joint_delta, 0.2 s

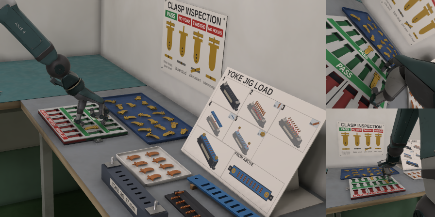R joints 77 11 129 4 -12, 171 -455 28, -12 -3 -99, 38 -92 -2, 37, tips 16 13 113, 15 85 117, 6 44 66. Torso joints 475. Base. Camera -1359 -509 672, 93 -11 -35, -10 -99 6

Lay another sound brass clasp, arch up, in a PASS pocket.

R461503452568522519t497486511i500511508m500499505
